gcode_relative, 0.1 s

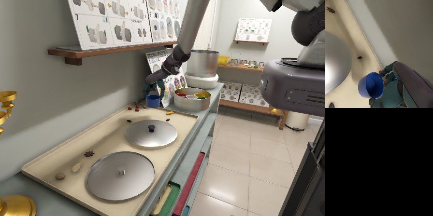R 573 -101 102, 8 -16 -98, 91 42 0, 34, tips 15 13 124, 15 80 125, 6 45 63, -10 43 56, -22 42 51. Base. Camera 199 620 400, 38 -84 -40, -90 -43 4

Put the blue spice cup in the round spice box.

G91 G1 X-7.7 Y-23.3 Z2.6 A0.0 B0.0 C0.0 S19.1
